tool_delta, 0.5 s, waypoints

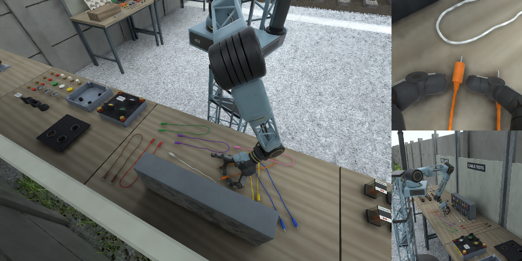R 126 846 368, -65 74 -19, -38 -10 92, 23, tips 0 -24 157, 30 124 157, 0 22 160, -30 125 156. Camera 855, -2 78 62, 100 3 0

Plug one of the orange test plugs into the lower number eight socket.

R499500501500500500491t500505501i500500500m500495500r500499501
